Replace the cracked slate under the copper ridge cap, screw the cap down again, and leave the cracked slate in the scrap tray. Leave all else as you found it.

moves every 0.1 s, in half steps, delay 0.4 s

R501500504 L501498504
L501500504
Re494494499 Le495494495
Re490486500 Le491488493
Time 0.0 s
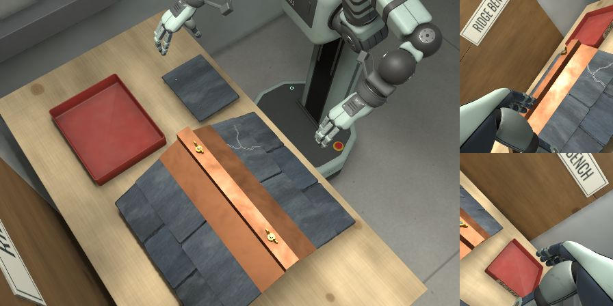C563 R463717440500600501413500450081t513490603i518589604m503590605r489590602e509677516 L554726382500600500587500549081t513510603i518411604m503411605r489410602e564665451

Re488480502 L500500502e489482490
Re485474504 Le490478488
Re483470503 Le488474486
Re483468503 Le486470484
Re482468501 Le487470482
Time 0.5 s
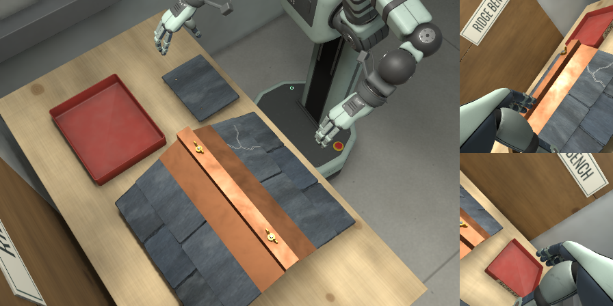C563 R463717440500600501413500450081t513490603i518589604m503590605r489590602e508675516 L554726382500600500587500550081t513510603i518411604m503411605r489410602e563664450

Re482468501 Le487470482
Re484472500 Le489472482
Re486474498 L501498504e491474482
R502498502e488478498 Le492478485
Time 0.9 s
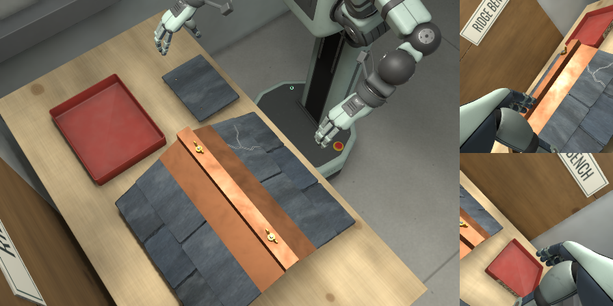C563 R463717440500600501413500450081t513490603i518589604m503590605r489590602e505668517 L554726382500600500587500550081t513510603i518411604m503411605r489410602e560658448

Re490484496 Le494484487
R501498504 L502496502
Re496494497 Le497494493
hold
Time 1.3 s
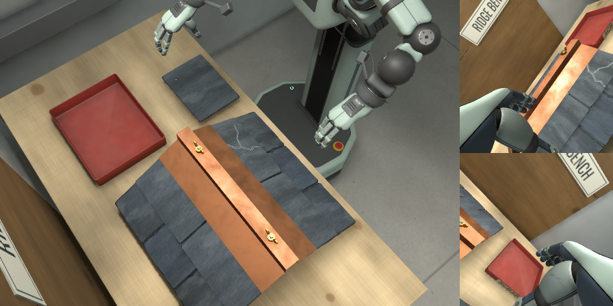C563 R463717440500600501413500450081t513490603i518589604m503590605r489590602e502661518 L554726382500600500587500550081t513510603i518411604m503411605r489410602e558651444

hold
hold
hold
hold
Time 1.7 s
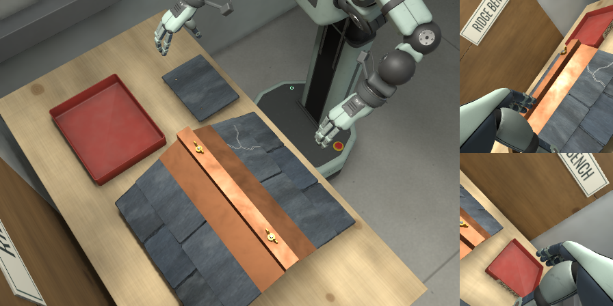C563 R463717440500600501413500450081t513490603i518589604m503590605r489590602e500658518 L554726382500600500587500550081t513510603i518411604m503411605r489410602e557648442

B503499506
B508497519
B514495533
B520493546
B525492556
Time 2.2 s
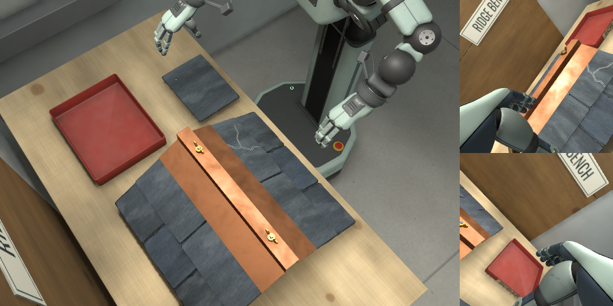C563 R463717440500600501413500450081t513490603i518589604m503590605r489590602e500658518 L554726382500600500587500550081t513510603i518411604m503411605r489410602e557648442

B528491564
B531491569
B532491572
B531491572
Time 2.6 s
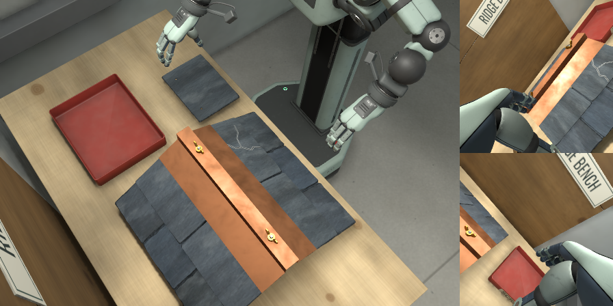C563 R465717429500600501418500442081t513490603i518589604m503590605r489590602e495658510 L561726380500600500582500557081t513510603i518411604m503411605r489410602e558648440

B529491567
B526492560
B522493551
B517494540
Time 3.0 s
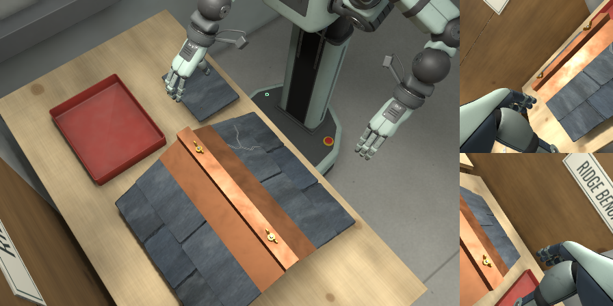C563 R472717404500600501432500427081t513490603i518589604m503590605r489590602e485658490 L577726376500600500568500573081t513510603i518411604m503411605r489410602e562648435

B512496527
B506498513
hold
hold
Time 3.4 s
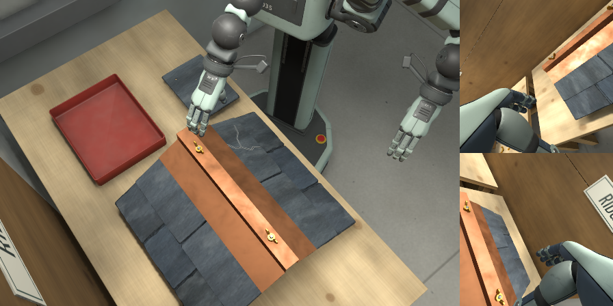C563 R484717384500600501447500415081t513490603i518589604m503590605r489590602e480658471 L592726376500600500553500585081t513510603i518411604m503411605r489410602e566648431

hold
hold
hold
hold
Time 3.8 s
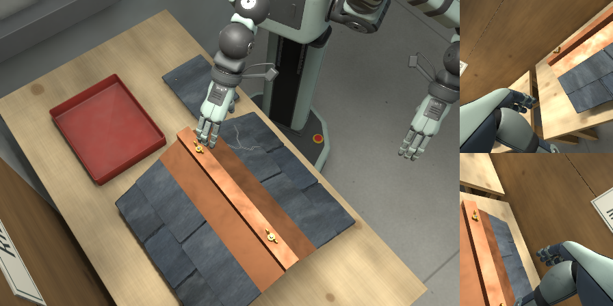C563 R488717379499600501452500412081t513490603i518589604m503590605r489590602e479658466 L596726376499600500549500587081t513510603i518411604m503411605r489410602e567648430

hold
hold
hold
Rt508504502i500503499m500501500
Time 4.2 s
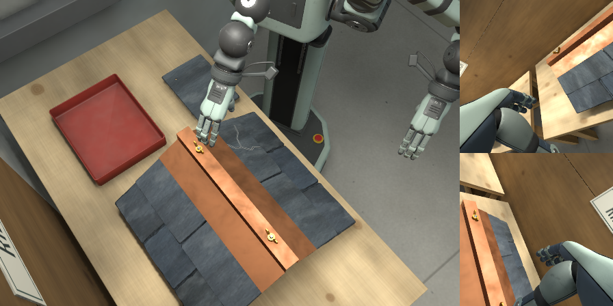C563 R488717379499600501452500413081t513490603i518589604m503590605r489590602e479658466 L596726377500600500549500587081t513510603i518411604m503411605r489410602e567648430

Rt534525500i501510495m500509498r500504499
Rt549551488i503523486m500520495r499513495
Rt540571470i504527480m500531486r497520490
Rt505574460m500528483r497522486
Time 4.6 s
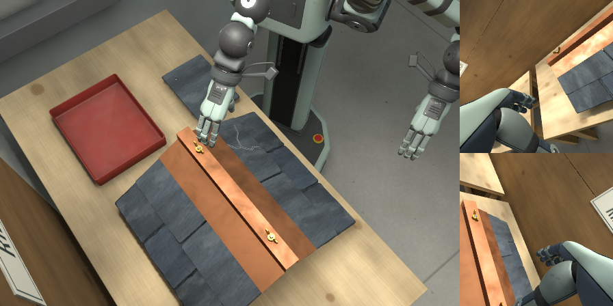C563 R488717379499600501452500413081t513490603i518589604m503590605r489590602e479658466 L596726377500600500549500587081t513510603i518411604m503411605r489410602e567648430

Rt486552469i502510490m500515489r497515489
Rt486525484m501506494
Rt491507497i499498502m500499501
Rt495494506i494478515m500478514r500489508
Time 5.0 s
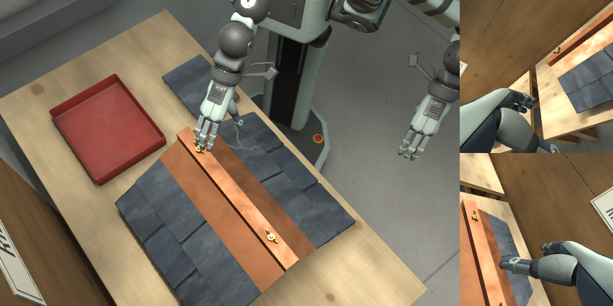C563 R488717379499600501452500413062t563534594i520608594m503610600r488602598e479658465 L596726376500600500549500587081t513510603i518411604m503411605r489410602e567648430

Rt492482510i493450521m500433511r502453514
Rt484470509i495435513m501419483r505424492
Rt475463500i498448502m502439460r505434464
Rt476469494r504464459
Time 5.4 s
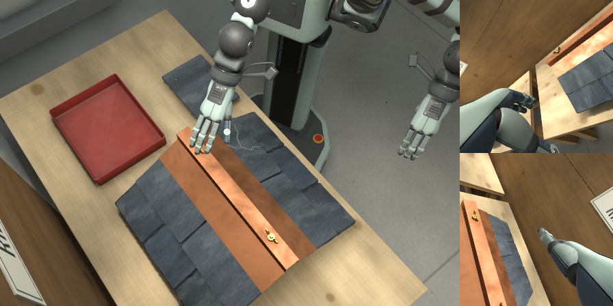C563 R488717379499600501452500413024t552584564i521615588m504625588r486617587e479658465 L596726377500600500549500587081t513510603i518411604m503411605r489410602e567648430

Rt485482495i501490498
Ri500497499m500499495
Rt497497499r500500495
Lt508496501i500497499m500499500
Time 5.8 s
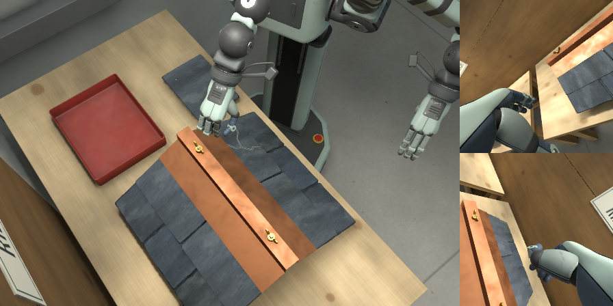C563 R488717379499600501452500413000t535558574i514551607m504542580r490542583e479658465 L596726377500600500549500587081t513510603i518411604m503411605r489410602e567648430

Rt498498499i500499500m500500499 Lt533475500i501490495m500490498r500496499
Rr500500499 Lt549450488i503477486m500482496r498486494
Lt540429470i504473480m500467485r497481490
Lt506426460m500475486r497479487
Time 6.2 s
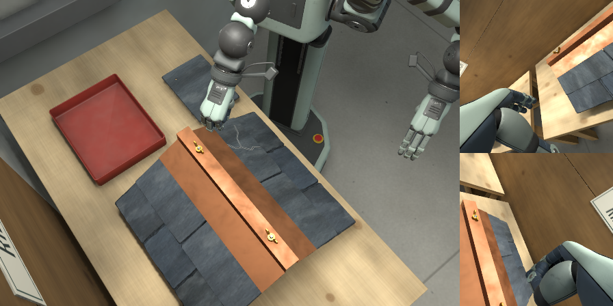C563 R488717379499600501452500413000t520539569i514541605m505537563r492533558e479658465 L596726377500600500549500587081t513510603i518411604m503411605r489410602e567648430

Lt486448469i502490490m500482486
Lt486475485r498488490
Lt491493497i499502502m500498498
Lt495506506i494522515m500520513r500508506
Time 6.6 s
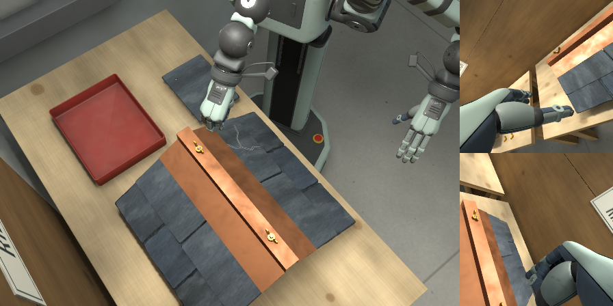C563 R488717379499600501452500413000t518538568i514541605m505537562r491534556e479658465 L596726377500600500549500587062t563466594i520392594m503390600r488397597e567648430

Lt492518510i493550521m500565514r502549517
Lt484530508i495565513m501584484r505580495
Lt474537499i498552502m502565460r506569465
Lt477531496r504537459
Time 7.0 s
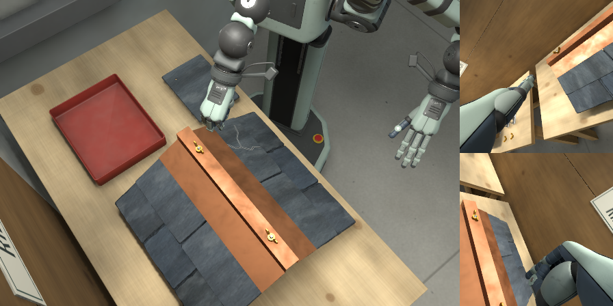C563 R488717379499600501452500413000t518537568i514540605m505537562r491534556e479658465 L596726377500600500549500587025t552416564i521385588m503373587r485380584e567648430

Li501510498
Lt493508498i500503499
L498498502t497502497i500504499r500501495
R492510511496498501500 L472502488498500502500t498501498i500502500r500500496
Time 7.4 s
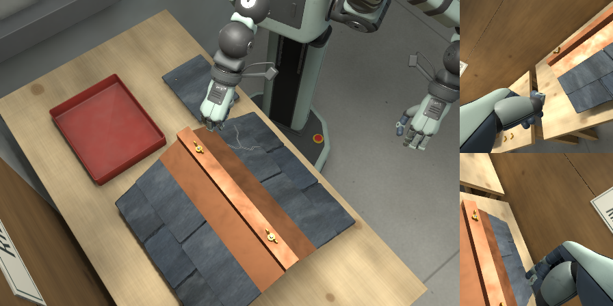C563 R488717379499600501452500413000t518537568i514540605m505537562r491534556e479658465 L596726377500600500549500587000t535443573i514449607m504458580r490458583e567648430

R482524524490494500500 L432508467495502505500
R475530531488492500500 L410512456493502505500
R473532532488490500500 L404512453491502505500
R475532531486490502500 L406514451493502507500
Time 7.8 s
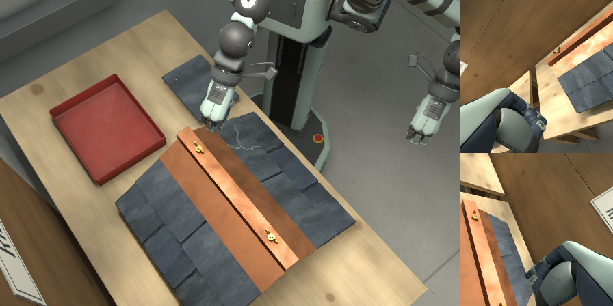C563 R488717379499600501452500413000t518537568i514540605m505537562r491534556e479658465 L596726376500600500549500587000t519462569i514459605m505464563r492466559e567648430

R479532531486492502500 L410514452493502509500e468516495
R481530529488492502500 L412512452491502507500e468516497
R481530531488490502500 L410510452491502507500
R477532529488490502500 L408512453493502507500
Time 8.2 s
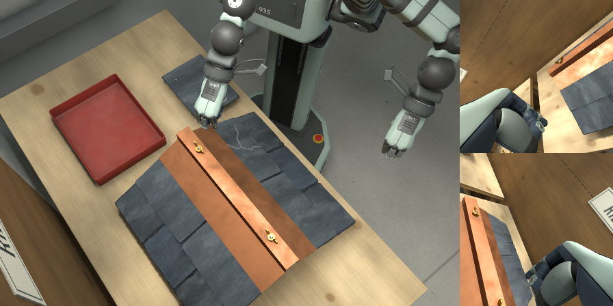C563 R483724384499600493457493410000t518537568i514540605m505537562r491534556e468656470 L578728367496600496550506587000t518463568i515461604m505464563r492466556e558651429

R476534525488492500500 L406514453493502507500
R481534517488494500500 L406514451491502507500e481516491
R484532512492494501500 L410514452491502507500e504504490
R489530506496496501500 L412510452491500509500e508506485
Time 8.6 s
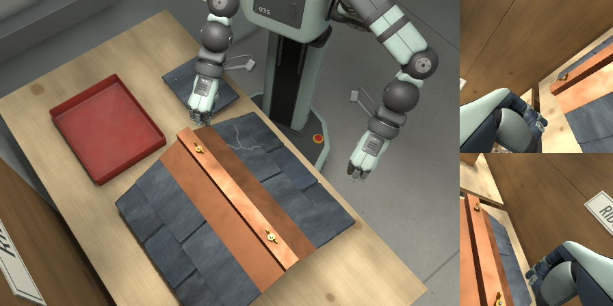C563 R479731390498598482463482409000t518537568i514540605m505537562r491534556e459657475 L558732356490599491551513585000t518463568i515461604m505464563r492466556e550656428

R492530501 L416512453493500507500
R495530493 L426522456493502505500
R494530487 L437536460495502505500
R494530487 L455550465
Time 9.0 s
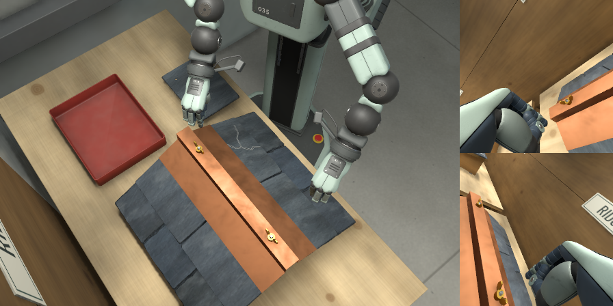C563 R474738393498597474469475408000t518537568i514540605m505537562r491534556e451660477 L537735344485598486551519584000t518463568i515461604m505464563r492466556e546659426

R496528487 L474558470
R499520492 L489544480
R500506498498500500500 L497518495498500500500
hold
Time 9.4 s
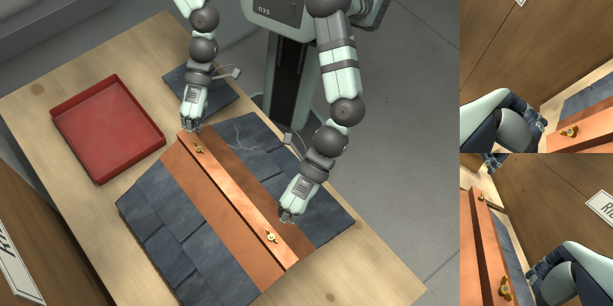C563 R472745392498596474469474408000t518537568i514540605m505537562r491534556e450664473 L520741334481597483551525582000t518463568i515461604m505464563r492466556e543665420

hold
hold
hold
R488532486 L498532486
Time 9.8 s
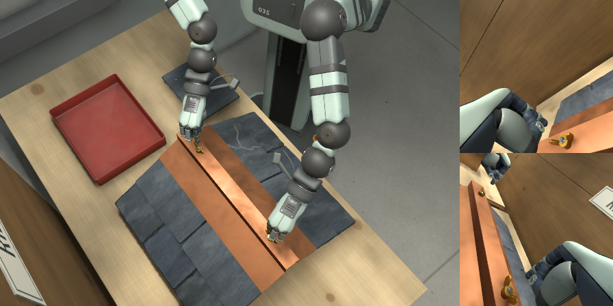C563 R472750389498596473469474409000t518537568i514540605m505537562r491534556e449667470 L516750329480596482551525582000t518463568i515461604m505464563r492466556e542672414

R479560477502500500500 L496560473
R483558481e484546471 L497558479
R497538493 L503538494
R516516502 L516516502
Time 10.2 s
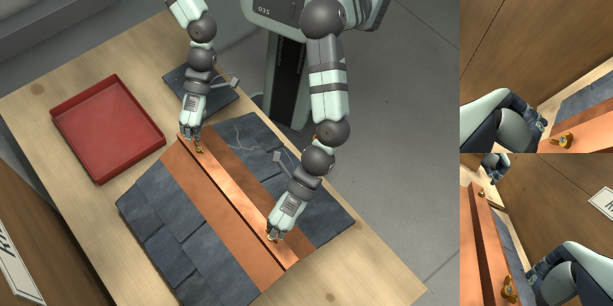C563 R472750390498596473469474409000t518537568i514540605m505537562r491534556e449667470 L516750329481596482551526582000t518463568i515461604m505464563r492466556e541672415

R532504505 L530502503
R535498511 L537498510
R531498519 L533500521
R521500532 L521500532i500499500
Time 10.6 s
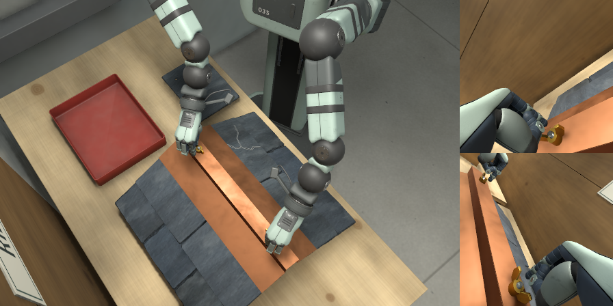C563 R468762385499597474469475408000t518537568i514540605m505537562r491534556e447675464 L516762325481596482551525582000t518463568i515461604m505464563r492466556e542680409

R508498540 L506498539
R492498539i501496499 L492496539
R477498533 L479496533
R465498519i501496499 L467498519
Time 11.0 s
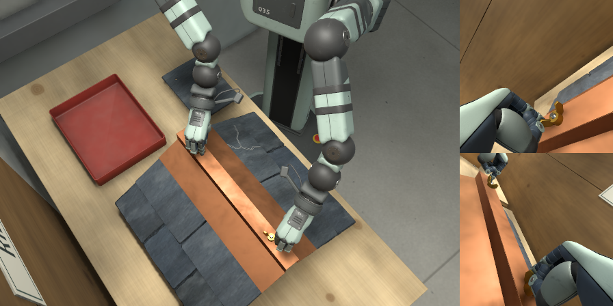C563 R475762387498596474469474408000t518537568i514542605m505537562r491534556e451674462 L522762327480596482551526582000t518463568i514460605m505464563r492466556e544679408

R459498504i500497499 L461498504
R464500486 L464498486i500499500e501508494
R472500473 L471498475e511512483
R487500466 L487498466i500499500
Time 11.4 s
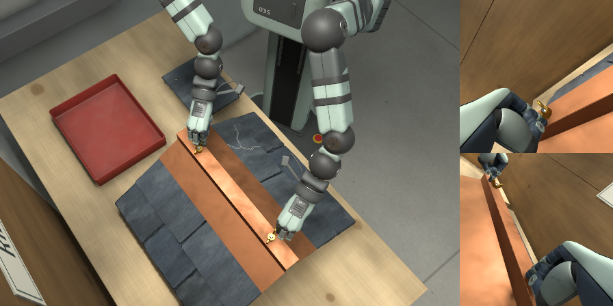C563 R474762394498596474470474408000t518537568i515541605m505537562r491534556e449673465 L522762333480596482551526582000t518463568i515460604m505464563r492466556e541676412

R502498464 L502498464i499497501
R519498469 L519498469
R532500479i499502501 L532500477i499496501
R539498496i499503501 L540498492i499495501
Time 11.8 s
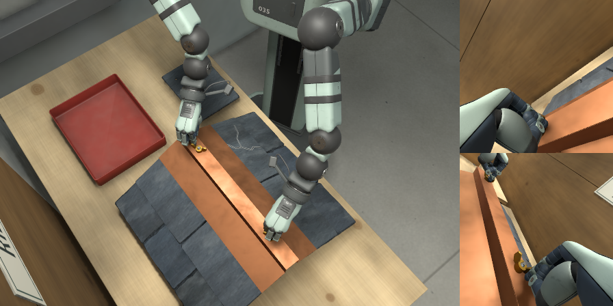C563 R467762392498596474470475408000t518537568i515537603m505537562r491534556e445674467 L514762332481596482551526582000t518463568i515463603m505464563r492466556e541677411

R539498512i499503501 L543498509i499495501
R532498529 L536498526
R522496540 L525498536i499496501
R504498541e488498512 L506496539
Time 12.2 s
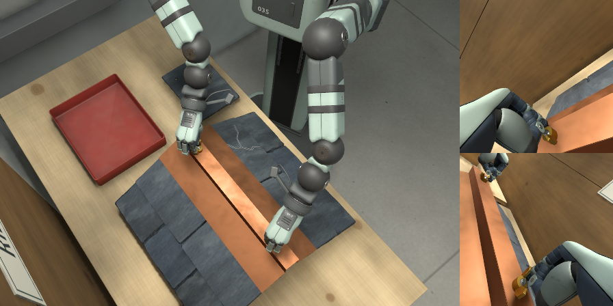C563 R469762386498596474469475408000t517537568i515538604m505537562r491534556e448675463 L516762325480596482551526582000t518463568i515462604m505464563r492466556e544680407

R488498539 L490496539
R471498528 L473498530
R461498516i500496499 L463498517i500499500
R460500500i500496499 L462498500
